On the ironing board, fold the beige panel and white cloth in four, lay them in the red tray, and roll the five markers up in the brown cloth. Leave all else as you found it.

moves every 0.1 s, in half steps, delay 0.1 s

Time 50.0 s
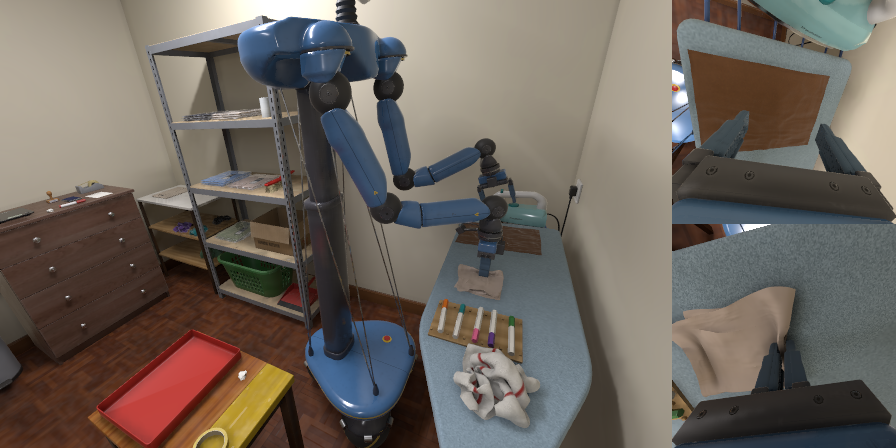C524 R610651456499600498550502587009e531588463 L655620530529594483582467453094e566593556

R496504494
R494506493
R494506493
R494506493
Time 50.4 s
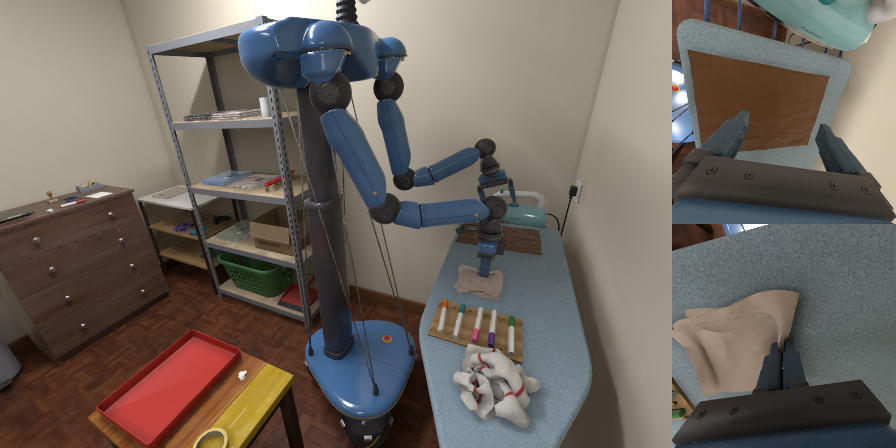C524 R609651455499600498550502587008e530588463 L655620530529594483582467453094e566593556

hold
R495504496
hold
R496506498
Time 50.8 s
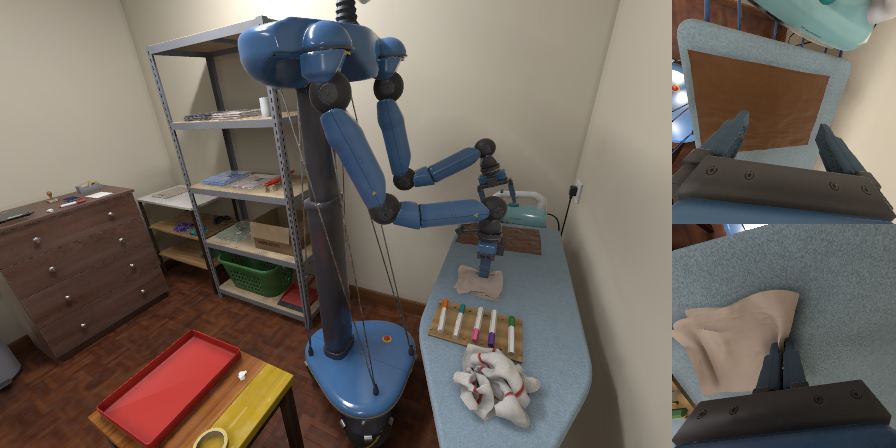C524 R609650455499600498550502587008e530588463 L655620530529594483582467453094e566593556

hold
hold
R495492496
R493476491502500501500
R491458485503500499500
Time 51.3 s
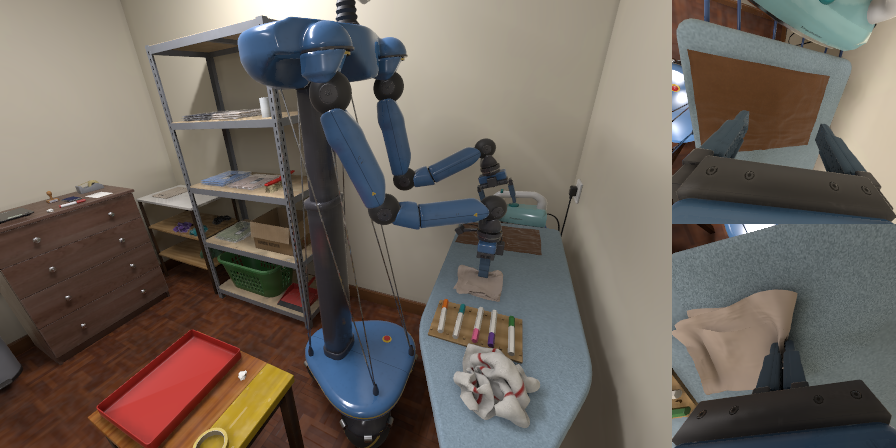C524 R608649454499600498550502587008e530588463 L655620529529594483582467453094e566593556

R489448484503498499500
R489442484501494498500
R488438482498490495500
R486440481496486494500
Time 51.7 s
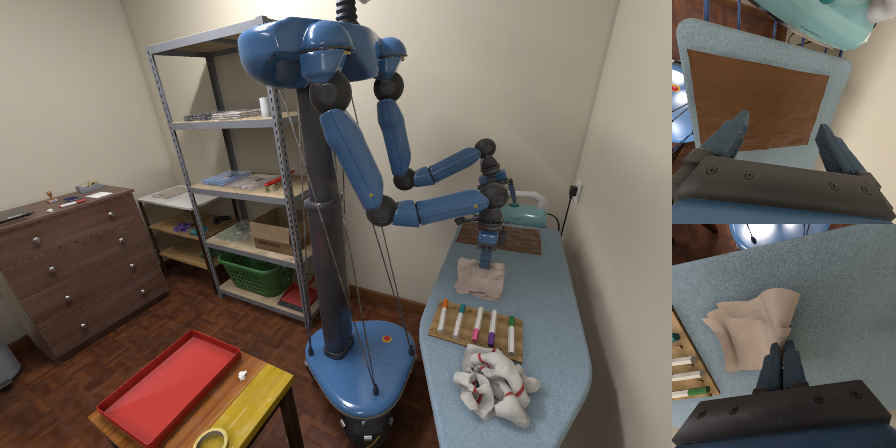C524 R606637450501600499547500588008e528589462 L655620529529594483582467453094e566593556

R486444483495486496500
R487450484495484496500
R488458486495480496500
R487464490493476495500
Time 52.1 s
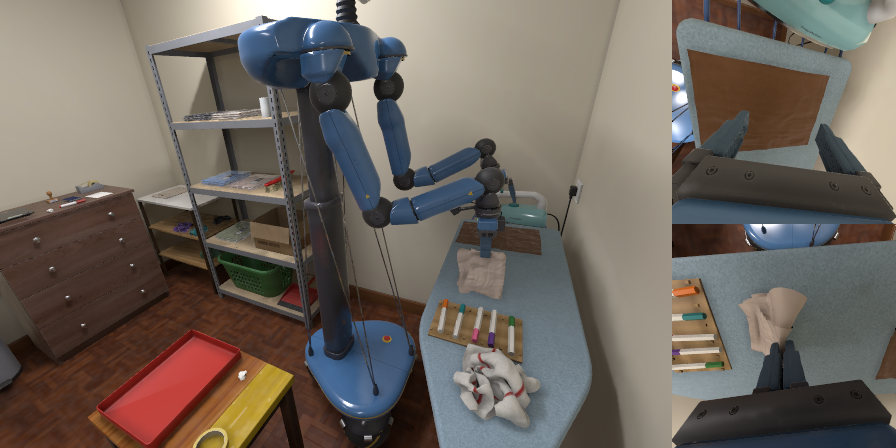C524 R603624446506600496534502594007e524590461 L655620529529594483582467453094e566593556

R488466493493472495500
R487468494493470497500
R487470494491468496500
R485474496491468496500
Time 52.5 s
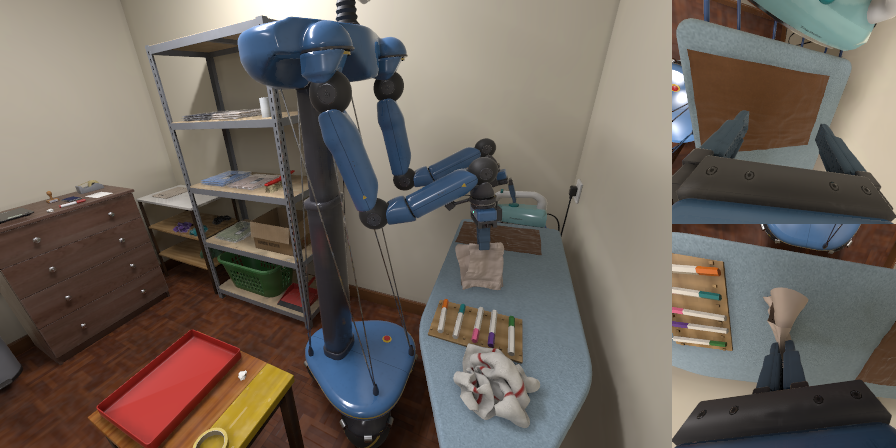C524 R600617445511599492512507599007e522591462 L655620529529594483582467453094e566593556

R484478497493470497500
R484480497493470495500
R484482497492470494500
R484488497491470496500
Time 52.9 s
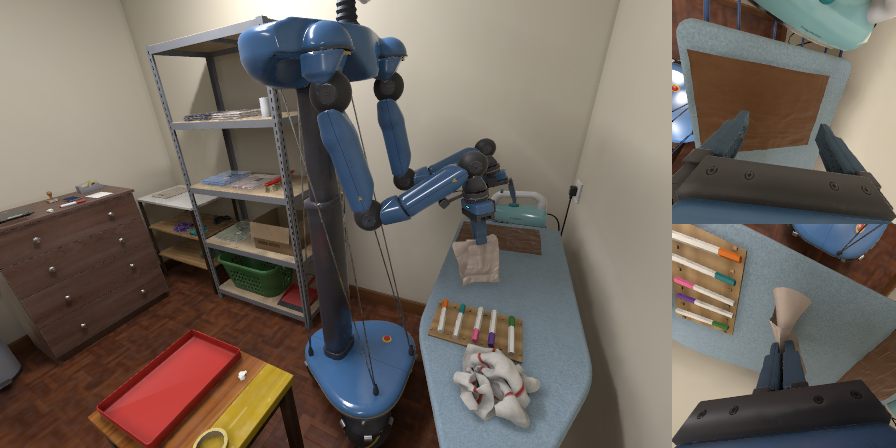C524 R597613444516598490492511599006e518592462 L655620529529594483582467453094e566593556

R484490497492470499500
R479492498491470501490
R479492498491470501500
R478494499491470501500
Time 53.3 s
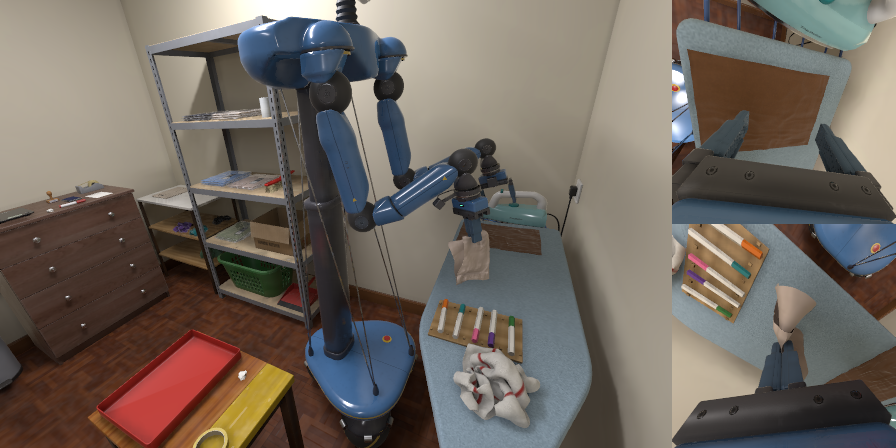C524 R593611444520597487469518593003e513593463 L655620529529594483582467453094e566593556

R477494499489470500500
R474496500488470502500
R474496500490470502500
R473496502491470501500
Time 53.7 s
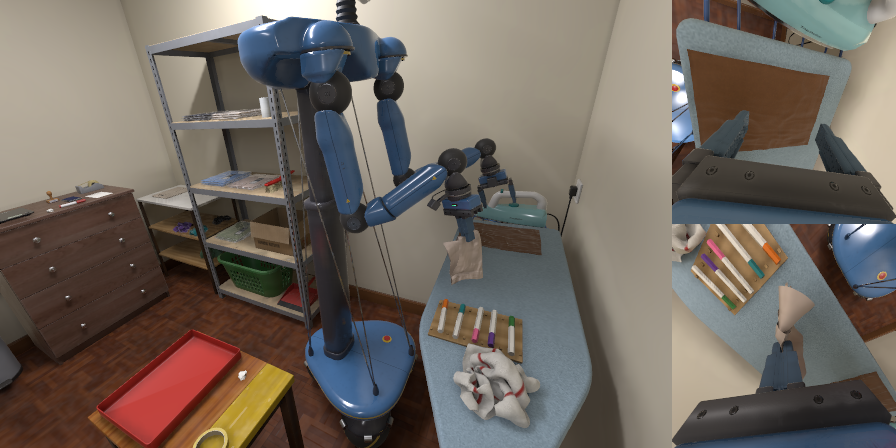C524 R588610444523596485449525582003e507594464 L655620529529594483582467453094e566593556

R473494502491470501500
R471496501490470502500
R471498501490470502500
R469498502489470500500
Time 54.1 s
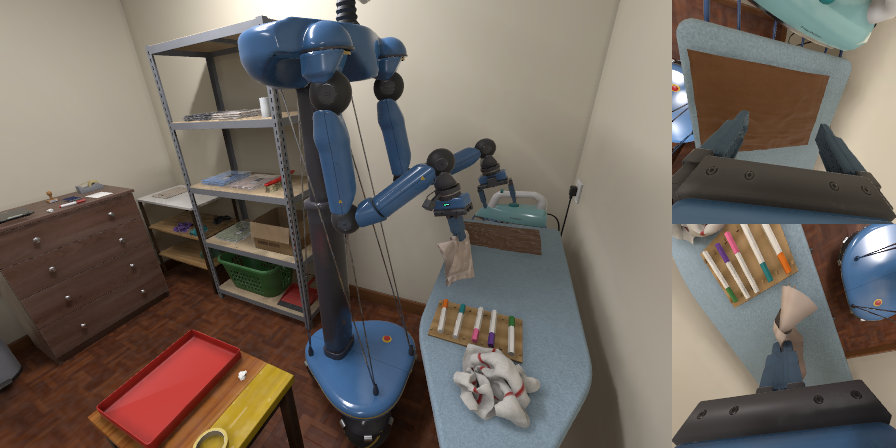C524 R582609444525595484431530566002e501595465 L655620529529594483582467453094e566593556

R469498502489470500500
R475498502493476501500
R483498504496484500500
R491500501497492501500
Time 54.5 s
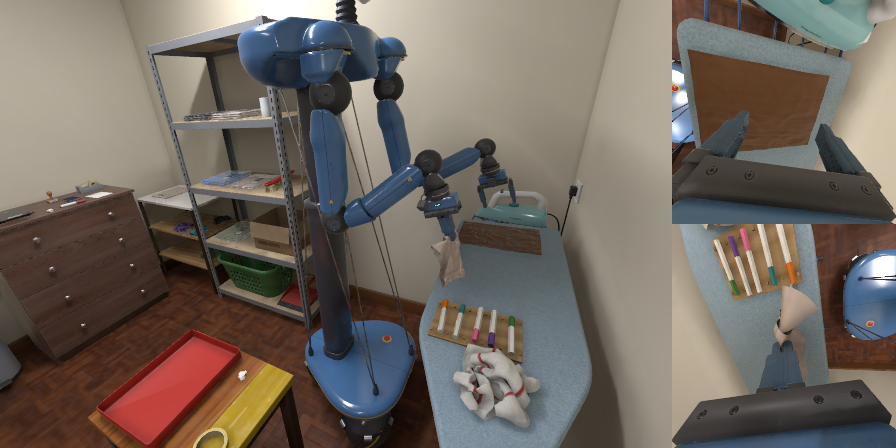C524 R576609444529594483420533549002e492595467 L655620529529594483582467453094e566593556

hold
R500500500500500500500
hold
hold
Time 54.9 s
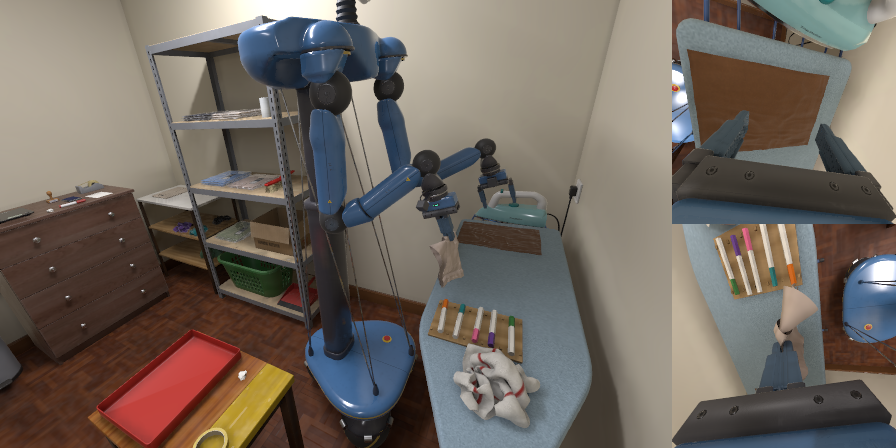C524 R575609444529594483418534547002e491595467 L655620529529594483582467453094e566593556

hold
hold
hold
hold
hold
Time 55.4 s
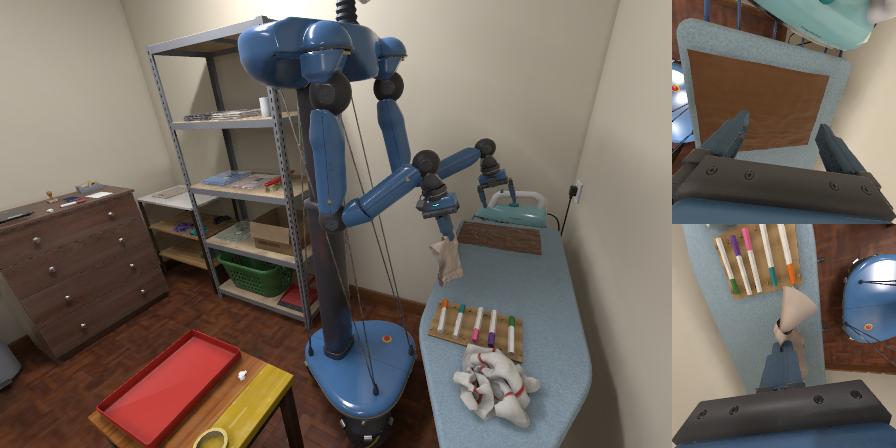C524 R575609444529594483419534547002e491595467 L655620529529594483582467453094e566593556

B499499496
B498498490
B498497483
B497496476
B496494470
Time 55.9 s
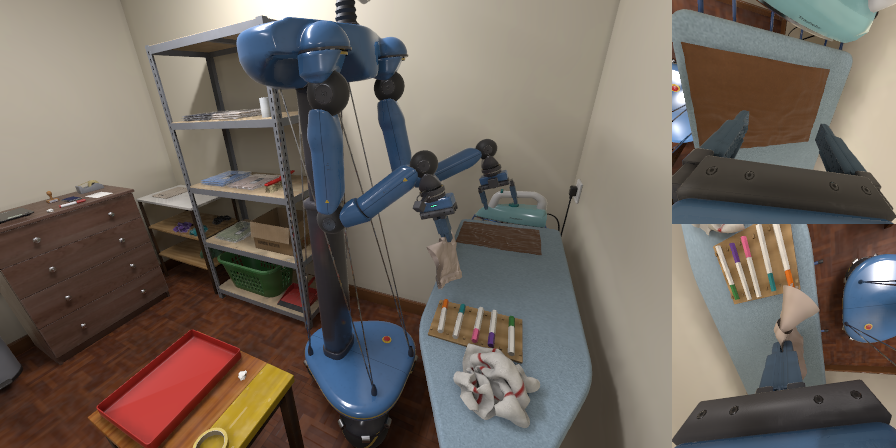C524 R572609442528594482420534549002e488595467 L655620525528594482580467451094e566593554

B496493464
B495492458
B494491452
B493490446
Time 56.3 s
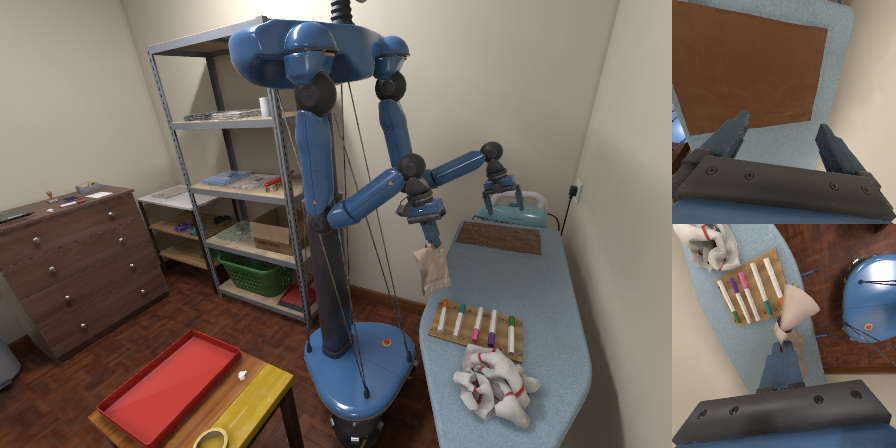C524 R560609434526594479426534558002e479595468 L651620507526594479575467442094e566593546

B493489441
B492488437
B491488433
B490487429
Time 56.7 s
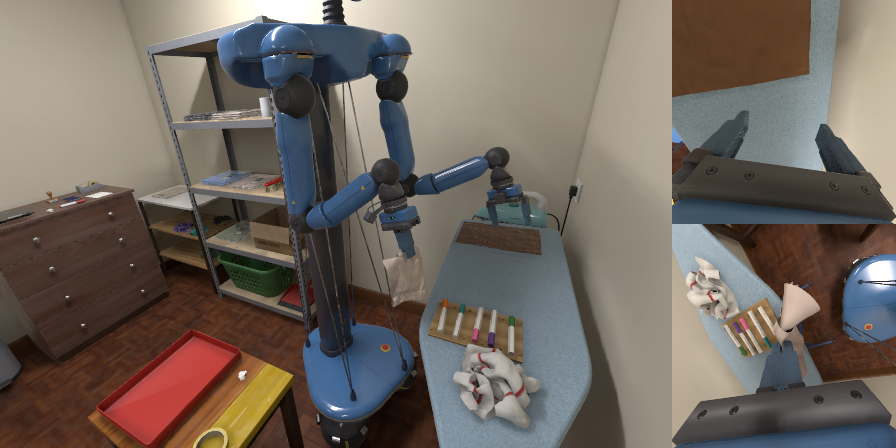C524 R538609423522594475437534570002e465595471 L641620479522594475563467430094e563593532

B490487426
B490486423
B490486420
B489485419
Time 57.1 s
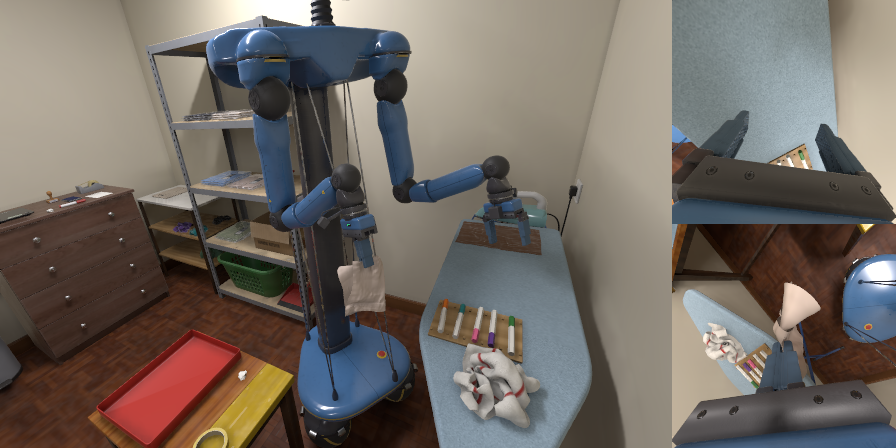C524 R504609415515594470457534584002e443595482 L617620443515594470543467416094e555593512

B489485418
B489485417
B489485417
B489485417
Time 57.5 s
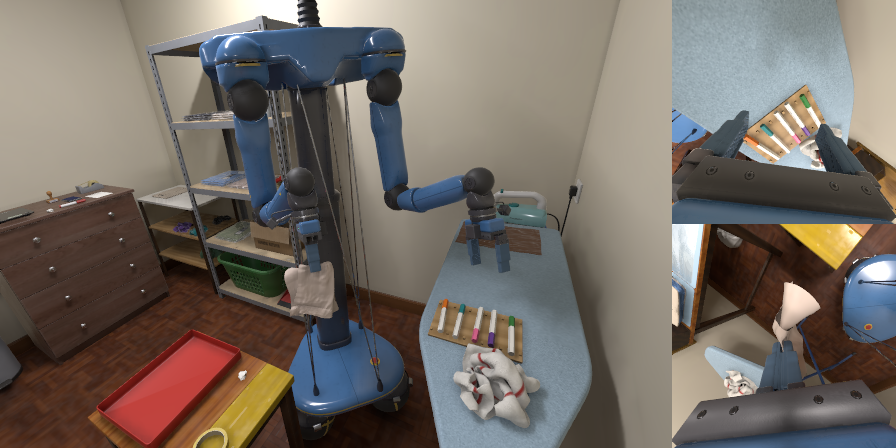C524 R473609416508594467477534591002e431595492 L590620418508594468523467409094e546593501

B489485418
B490485420
B490486423
B490486424
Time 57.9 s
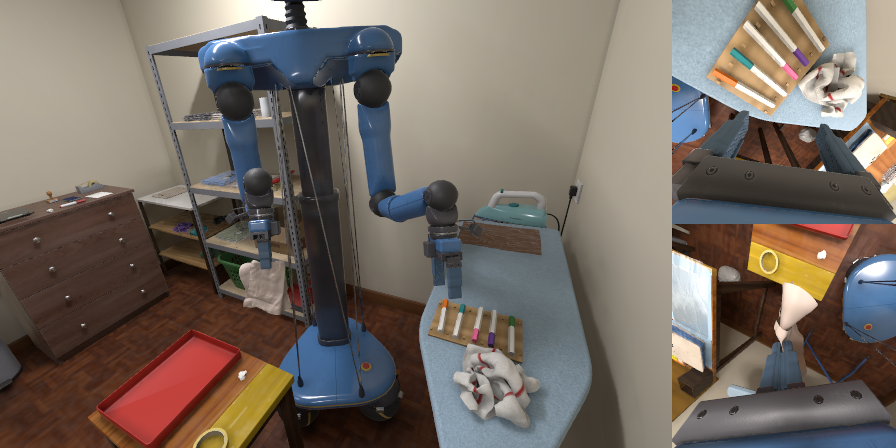C524 R440609425499594466500534594002e418595509 L553620397500594467500467406094e532593488

B490487428
B491487431
B492488435
B493489440
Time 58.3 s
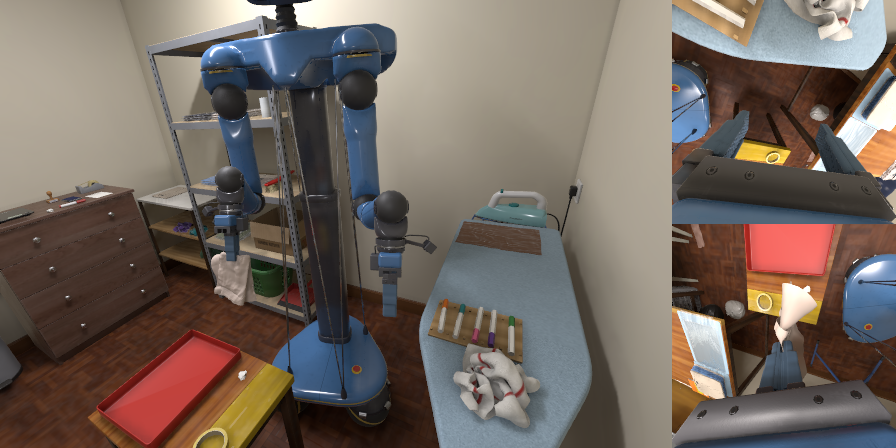C524 R412609439492594467521534592002e410595527 L517620387492594468479467408094e517593481

B493490445
B494491450
B494492456
B495493462
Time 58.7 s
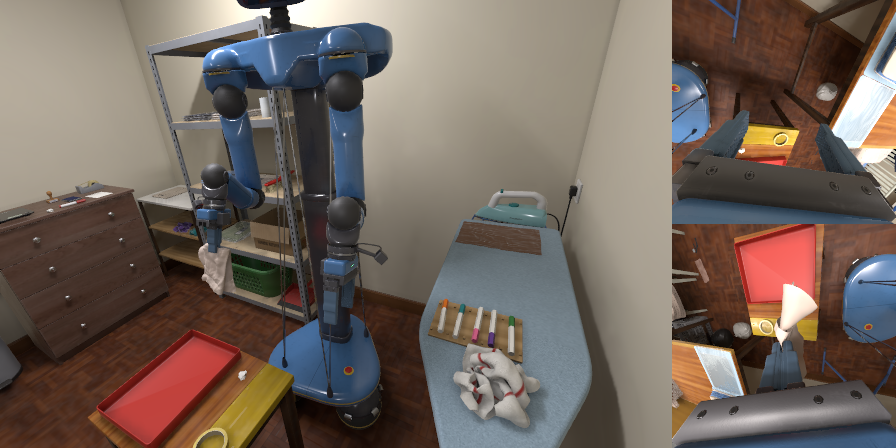C524 R394609454486594469537534587002e407595541 L489620385487594470463467413094e504593477

B496494468
B497495474
R501500498 B498496480
B499497487
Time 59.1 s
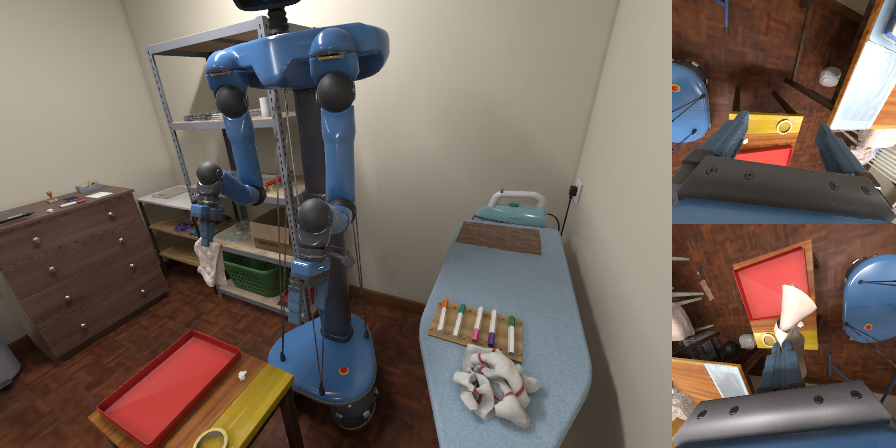C524 R385609465483594471546534582002e406595549 L472620386484594471454467417094e497593476

B499499494
hold
hold
hold
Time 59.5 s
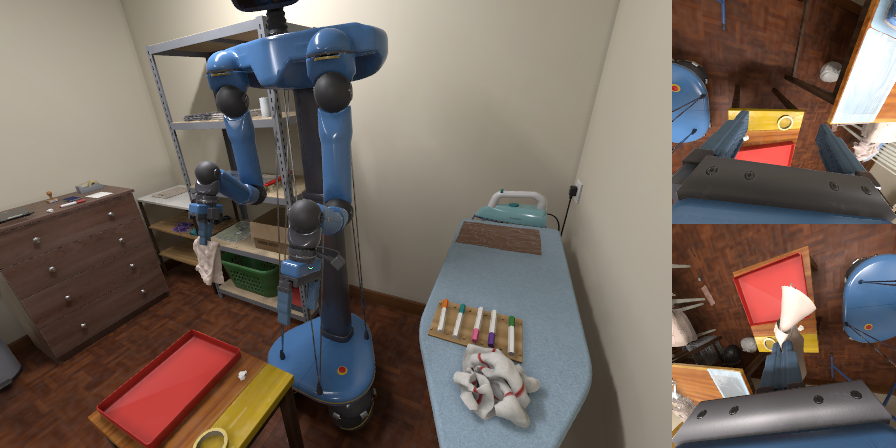C524 R383609467483594471548534581002e406595552 L468620387483594471452467419094e495593476

hold
hold
hold
hold
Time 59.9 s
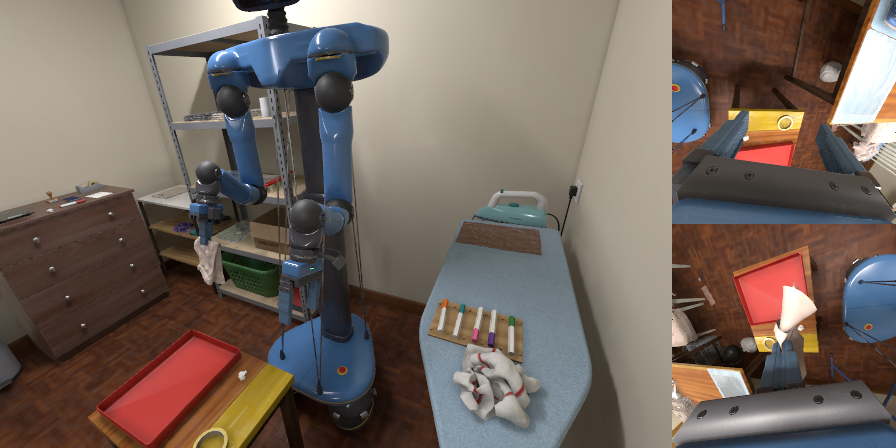C524 R383609467482594471548534581002e406595551 L468620386483594471452467419094e495593476

R500502500 L500504500
R502510501e500512500 L502512501e500512500
R502522501e500524500 L502520501e500524500
R500530500e501532498 L500528500e501532498
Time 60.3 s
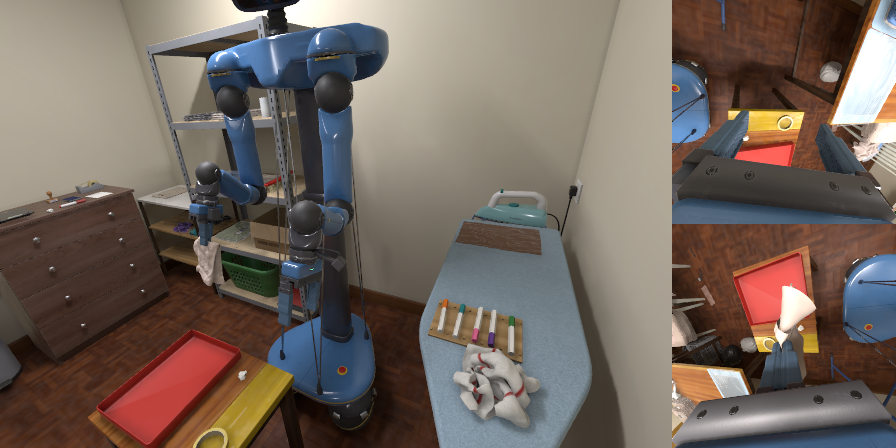C524 R383611467483594471548534581002e406597552 L468622387483594471452467419094e495596476

R498536499e500536500 L498536499e500536500
R498546499e501540503 L500546500e501540503
R500550500e501540507 L500550500e501542503
R502544501e501540503 L500544500e499540502
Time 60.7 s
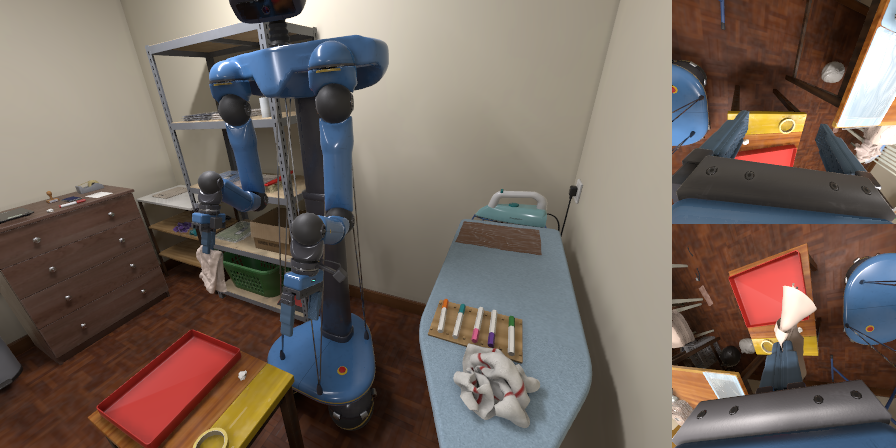C524 R383619467483594471548534581002e407603552 L468630386483594471452467419094e495602476

R502538501e500540500 L499538502e500540500
R500538500e501540498 L500538500e500540500
R500540500e500540500 L500540500e500540500
R500542500e500540500 L500542500e500540500
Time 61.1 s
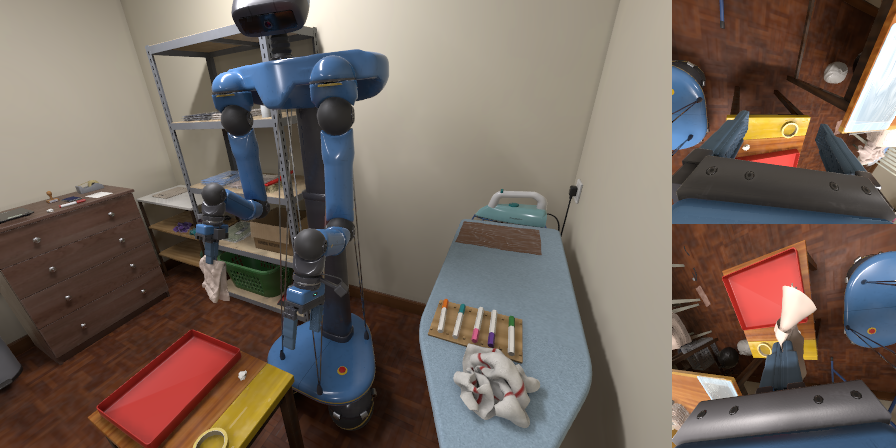C524 R383629467483594471548534581002e407614553 L468640386483594471452467419094e495613477

R500540500e500540500 L500540500e500540500
R500536500e499540497 L502536501e500540500
R500538500e500540500 L502538501e500540500
R500538500e500540500 L500540500e500540500
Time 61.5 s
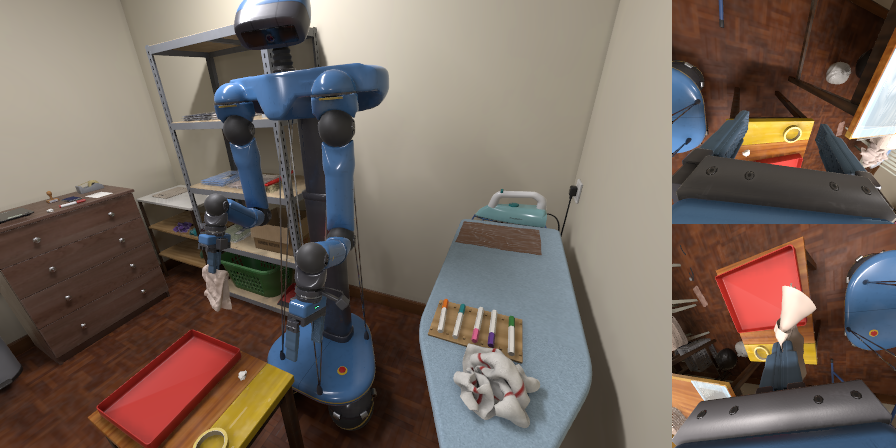C524 R383637467483594471548534581002e407621552 L468648386483594471452467419094e495620477

R499540502e500540500 L500540500e500540500
R500538500e500540500 L500538500e500540500
R500540500e500540500 L499540502e500540500
R500540500e500540500 L500540500e500540500
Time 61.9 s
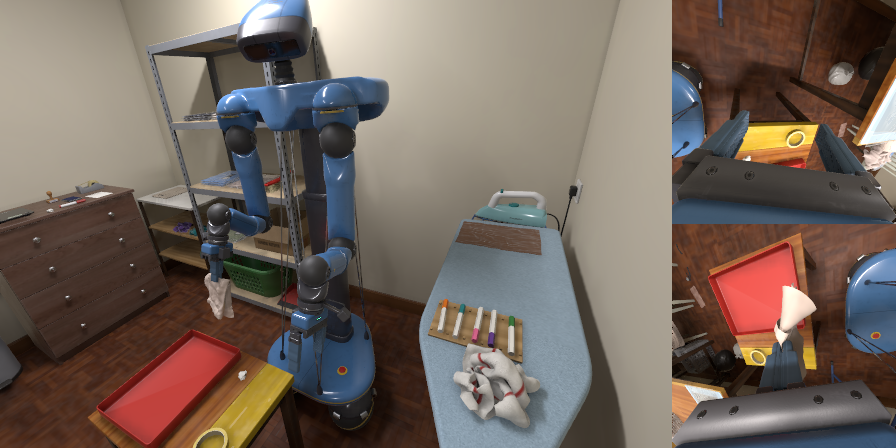C524 R383647467483594471548534581002e407632553 L468658386483594471452467419094e495631477

R500538500e500540500 L500538500e500540500
R500536500e501540498 L500536500e500540500
R500538500e500540500 L500538500e500540500
R500540500e500540500 L500540500e500540500
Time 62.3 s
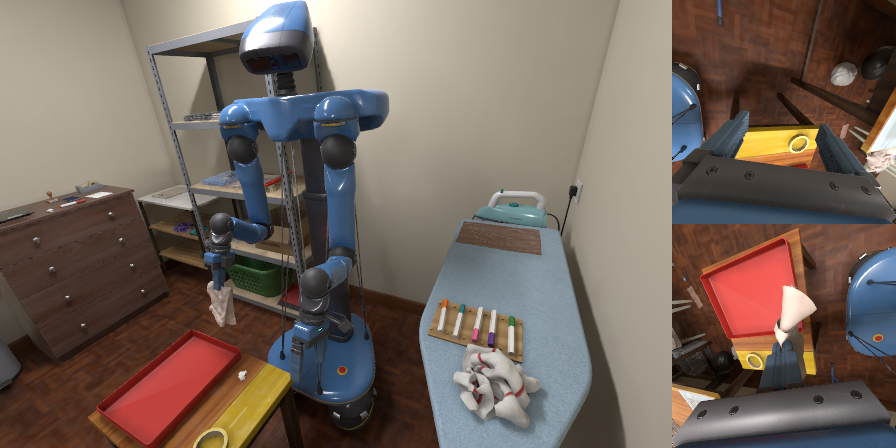C524 R383656467483594471548534581002e407641552 L468667387483594471452467419094e495640477

R500538500e500540500 L500538500e500540500
R500540500e500540500 L500538500e500540500
R500540500e500540500 L500540500e500540500
R501536503e501540498 L500536500e500540500
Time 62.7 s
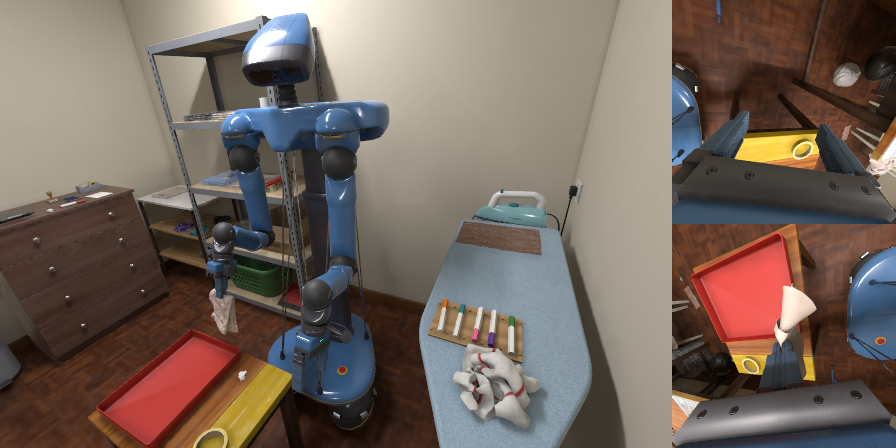C524 R383664467483594471548534581002e407648552 L468675386483594471452467419094e495646477

R501526503e499540493 L500526500e500540496
R500516500e499530493 L500516500e499528497
Re500512496 L500508500
R500502500 L500502500
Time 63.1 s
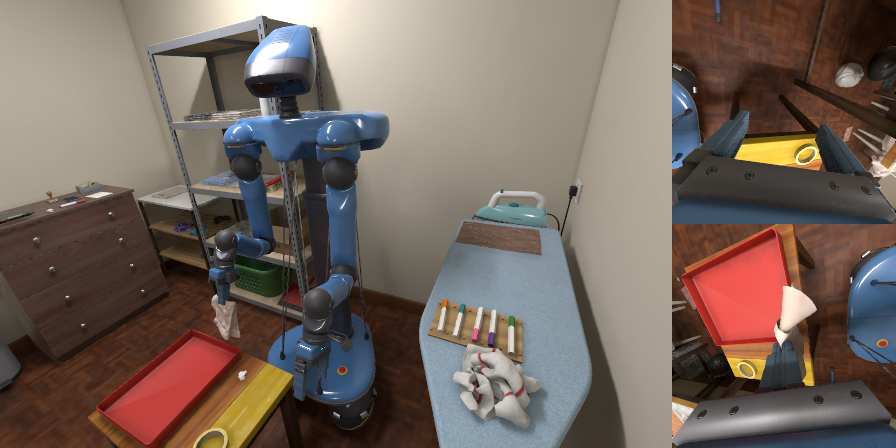C524 R383670467483594471547534581002e406656551 L468681387483594471452467419094e495654476

hold
hold
hold
hold
